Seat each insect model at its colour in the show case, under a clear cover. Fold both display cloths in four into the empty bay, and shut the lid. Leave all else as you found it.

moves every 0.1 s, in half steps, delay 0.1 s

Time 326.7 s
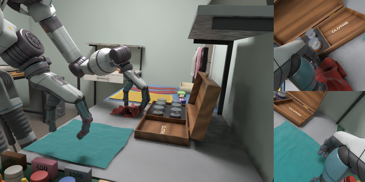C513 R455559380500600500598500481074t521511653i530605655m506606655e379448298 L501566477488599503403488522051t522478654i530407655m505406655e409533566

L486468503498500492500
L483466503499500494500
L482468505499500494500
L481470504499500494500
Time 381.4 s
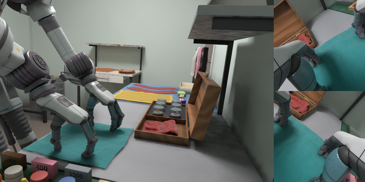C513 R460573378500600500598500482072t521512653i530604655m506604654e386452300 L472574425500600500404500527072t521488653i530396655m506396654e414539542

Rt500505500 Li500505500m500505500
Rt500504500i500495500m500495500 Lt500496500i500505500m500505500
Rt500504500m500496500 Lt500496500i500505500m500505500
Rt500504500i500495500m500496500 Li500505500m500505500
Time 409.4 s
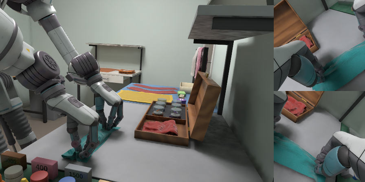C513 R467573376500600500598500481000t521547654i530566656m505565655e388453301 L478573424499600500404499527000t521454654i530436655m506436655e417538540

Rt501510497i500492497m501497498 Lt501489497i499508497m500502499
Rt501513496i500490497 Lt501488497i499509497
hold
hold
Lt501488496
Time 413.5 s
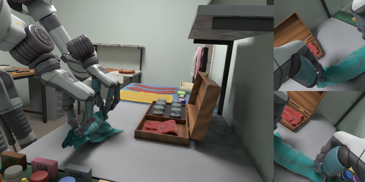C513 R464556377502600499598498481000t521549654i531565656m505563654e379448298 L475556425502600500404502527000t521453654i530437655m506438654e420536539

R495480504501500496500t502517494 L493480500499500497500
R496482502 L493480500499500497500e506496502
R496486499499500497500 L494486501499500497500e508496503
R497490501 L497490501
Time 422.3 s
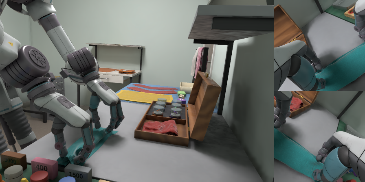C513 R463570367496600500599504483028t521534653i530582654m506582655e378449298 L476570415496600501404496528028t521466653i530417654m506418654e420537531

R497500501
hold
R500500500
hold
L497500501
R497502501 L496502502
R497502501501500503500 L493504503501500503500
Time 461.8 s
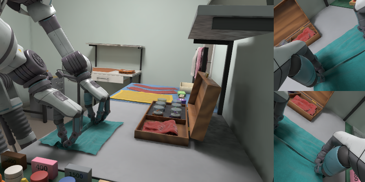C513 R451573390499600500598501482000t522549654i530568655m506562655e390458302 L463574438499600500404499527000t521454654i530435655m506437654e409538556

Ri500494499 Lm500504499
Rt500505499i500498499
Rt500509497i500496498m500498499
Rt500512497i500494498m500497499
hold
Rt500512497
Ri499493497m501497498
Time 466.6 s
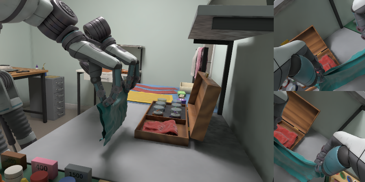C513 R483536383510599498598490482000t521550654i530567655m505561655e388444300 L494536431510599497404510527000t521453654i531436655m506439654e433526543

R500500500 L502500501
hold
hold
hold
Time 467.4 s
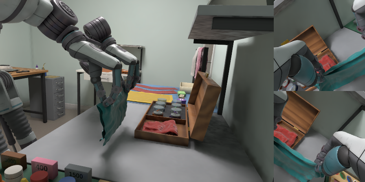C513 R483536383510599498598490482000t521550654i530567655m505561655e388444300 L494536431510599497404510527000t521453654i531436655m506439654e433526544

R493508503499500497500 L493508500
R488514504 L487514501499500497500
R483518503499500497500e500502500 L483516503
R482520502499500497500 L482520505499500497500
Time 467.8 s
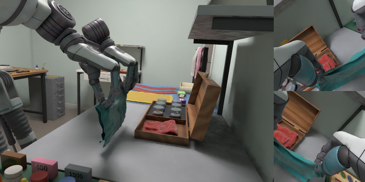C513 R482538384511599498598489482000t521550654i530567655m505561655e388445300 L492538431511599497404511527000t521453654i531436655m506439654e432526544

R482520505501500496500 L482522505498500496500
R479520506499500497500 L479522506
R475518505498500496500 L475518505498500496500
R474512507498500496500 L474512507501500496500
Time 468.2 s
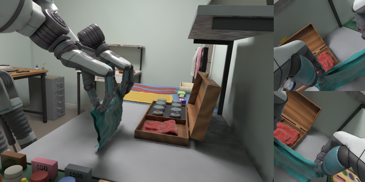C513 R478542384514599497597486482000t521550654i530567655m505561655e388446300 L488542432513599496405514526000t521453654i531436655m506439654e428529547

R472514506501500496500 L472514506501500496500
R474512507501500496500 L474512507498500496500
R472514506 L474514507498500496500e483506518
R474512507498500496500 L474512507e485504516
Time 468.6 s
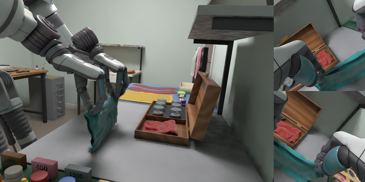C513 R473544385517599497597483482000t521550654i530567655m505561655e386448299 L483545433516599495405517526000t521453654i531436655m506439654e424531549

R474512507 L475510505501500496500e484504513
R473512508501500496500 L472512506499500497500e480508513
R474514507501500496500 L472516506499500497500
R475518505 L475518505498500496500
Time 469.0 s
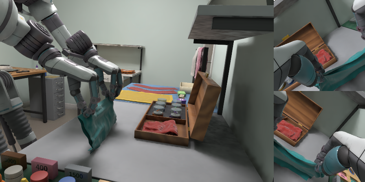C513 R467546387520598497596480482000t521550654i530567655m505561655e384449299 L478547434518598495405519526000t521453654i531436655m506439654e420532552

R478518505498500496500 L478518505499500494500
R481520504498500496500 L481520507
R482520505499500494500 L482520505499500497500
R486516503 L488516504499500497500
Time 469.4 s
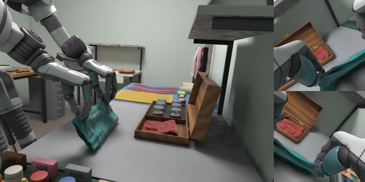C513 R463550388522597495596477482000t521550654i530567655m505561655e384452299 L474551435521598494406522526000t521453654i531436655m506439654e416534555

R489512502 L490512501499500497500
hold
hold
hold
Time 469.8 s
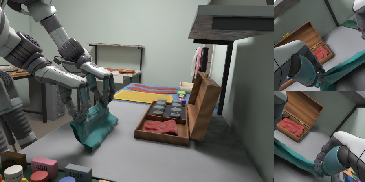C513 R461552388523597495595476482000t521550654i530567655m505561655e384453300 L472553436523597493406524526000t521453654i531436655m506439654e413535556

hold
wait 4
R497500501 L497500501
R493502500 L492502502
R486504500499500497500 L484504502499500497500
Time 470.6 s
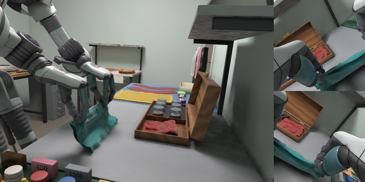C513 R461552388523597495595476482000t521550654i530567655m505561655e384453300 L472553436523597494406523526000t521453654i531436655m506439654e413535556

R479504498 L481506500
R477506499e496498499 L477506499e492504504
R477506499 L477504499
R477506502 L476506501498500499500
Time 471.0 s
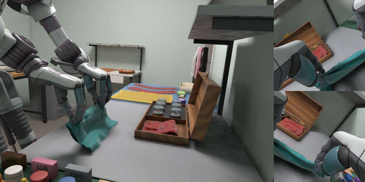C513 R458553388525597495595475482000t521550654i530567655m505561655e382453299 L468554436524597493407525526000t521453654i531436655m506439654e411536557

R476506501498500499500 L476506501
R474504500499500497500 L474506500
R475502498 L475502498501500498500
R475504498 L475502498
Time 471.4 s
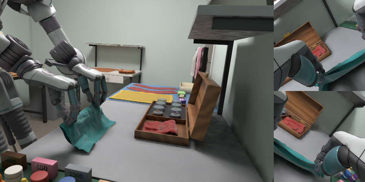C513 R453554388526597495595474482000t521550654i530567655m505561655e381454299 L464555436524597492407525526000t521453654i531436655m506439654e408538558

R476504501 L476502501
R476504501 L476504501498500499500
R478502500499500497500 L478504500e492502504
R481502500 L481504500
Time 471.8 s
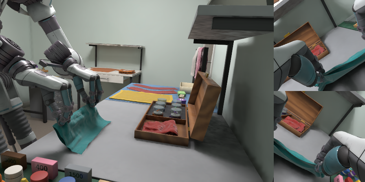C513 R448555388526596495595474482000t521550654i530567655m505561655e378454298 L459555435525596493407526526000t521453654i531436655m506439654e405539558

R488502499 L488500499501500498500
R494502498
L498500499
hold
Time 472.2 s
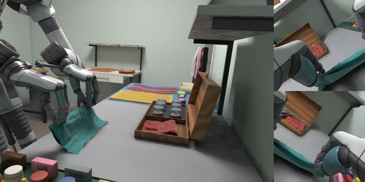C513 R445555388527596495594472482000t521550654i530567655m505561655e376454298 L456555435526596493407527526000t521453654i531436655m506439654e404539558

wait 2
R497500501 L496500499
R494500501 L493502500
R488502499 L487502501
R484502499499500497500 L483502501498500499500
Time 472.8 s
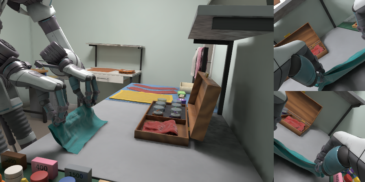C513 R445555388527596495594472482000t521550654i530567655m505561655e376454298 L455556435526596493407527526000t521453654i531436655m506439654e404539558

R481502500 L479502498499500497500
R481502500 L478504500499500497500
R481504500 L481504500499500497500
R481506500499500497500 L480504501
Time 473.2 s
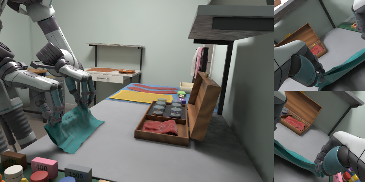C513 R442555387528596495594471482000t521550654i530567655m505561655e374454298 L451556435527596492408529526000t521453654i531436655m506439654e401541558

R483504501 L479504498
R484504499 L481504500499500497500e493502503
R487502498 L486502500
R491502499 L490502501
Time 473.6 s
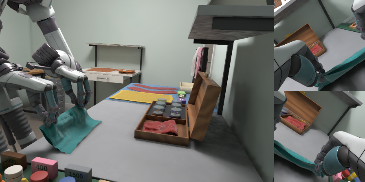C513 R438556387530595494594470482000t521550654i530567655m505561655e373455298 L448557435529595492408530526000t521453654i531436655m506439654e399541558

R496500499
L498500499
hold
hold
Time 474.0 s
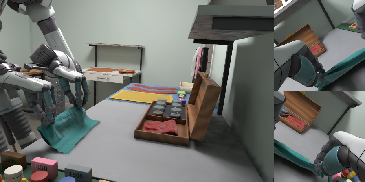C513 R437556387530595494594470482000t521550654i530567655m505561655e372455298 L446557435529595492408531526000t521453654i531436655m506439654e398542559

hold
R502496501 L500494500
R503494499 L503488499501500503500
R503494499 L504480501
L506476499501500506500
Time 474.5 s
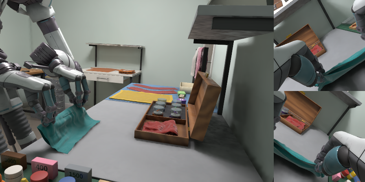C513 R437556387530595494594470482000t521550654i530567655m505561655e372455297 L447555435528596492408530526000t521453654i531436655m506439654e398542558

L503482499
hold
hold
hold
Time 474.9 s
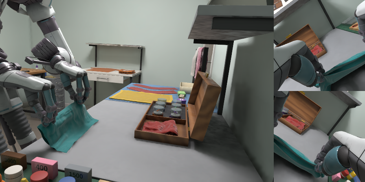C513 R437556387530595494594470482000t521550654i530567655m505561655e372454297 L447553435526596492407528526000t521453654i531436655m506439654e400542557

hold
hold
hold
hold
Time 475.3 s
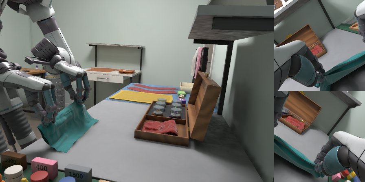C513 R437555387530595494594470482000t521550654i530567655m505561655e372455297 L447553435527596492407528526000t521453654i531436655m506439654e400542557

hold
R500502500501500503500 L503506499502500501500
R503504499501500506500 L506512499502500504500
R507508497502500511500 L508520498503500509500
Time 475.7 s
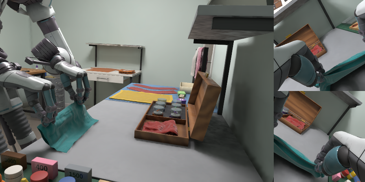C513 R437556387529596495594471482000t521550654i530567655m505561655e372454297 L447553435526596493407527526000t521453654i531436655m506439654e400542557

R508510498503500517500 L509524497504500512500e512496493
R508508498504500519500 L512522496504500515500
R511504498505500522500 L512516496506500521500
R509502497505500525500 L511510498508500524500
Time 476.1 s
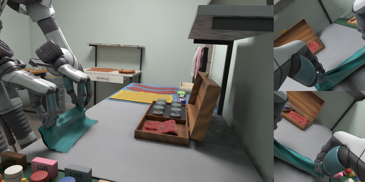C513 R438558387518598497597482482000t521550654i530567655m505561655e372453297 L449558435517598495405518527000t521453654i531436655m506439654e402541555

R511500498506500528500 L509502497507500526500
R511494498506500528500 L509492497507500526500
R508488498506500528500 L509486497508500527500
R508480498506500528500 L508480498508500527500e534494463
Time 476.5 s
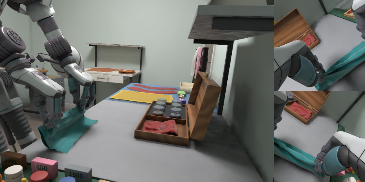C513 R439557386499600500598501481000t521550654i530567655m505561655e372450297 L450558434499600500404499527000t521453654i531436655m506439654e405541550

R506478499506500528500 L506478499508500527500
R507476500504500527500 L506476499507500526500
R506474499505500525500 L507474497508500524500
R507470500504500519500 L507470497507500519500
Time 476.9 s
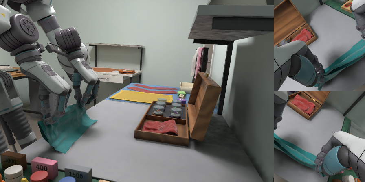C513 R440553387481598504596520482000t521550654i530567655m505561655e373447297 L450554434481598505406480526000t521453654i531436655m506439654e411540542

R507466497503500514500 L507466497504502515500
R506466499502498511500 L504466498502500511500e539480485
R506464499502500511500 L506464499503500509500e555468496
R506464499501500510500 L507464500503500509500e564460501
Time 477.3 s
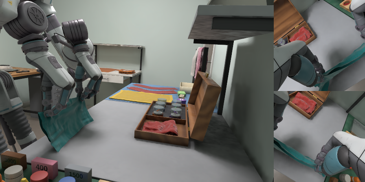C513 R440546386471595506594530483000t521550654i530567655m505561655e373444296 L451547434472596508408471526000t521453654i531436655m506439654e417539536

R508466498501500510500 L508466498502500511500e560460499
R509472497502500508500 L511470498502500508500e550466500
R514480497501500506500 L512478496501500506500e540470500
R518496495 L518496495e537470510
